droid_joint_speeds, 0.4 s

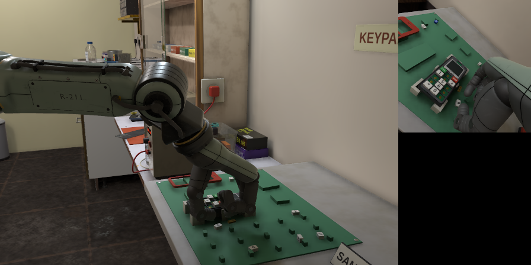R joints 8 -10 97 18 -59 -34, 479 14 19, -6 -2 -100, 93 36 -7, 7, tips 22 37 129, 24 75 130, 8 52 89, -13 48 80. Torso joints 826. Base. Camera 397 -592 342, 7 96 -26, 100 -8 -1

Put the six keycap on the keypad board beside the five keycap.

[-0.01, 0.01, -0.13, 0.02, 0.12, -0.04, 0.94, 0.000, 0.000, 0.000, 0.000, 0.000, 0.000, 0.000, 0.000, 0.000, 0.000, 0.000, 0.000, 0.000, 0.000, 0.000, 0.000]
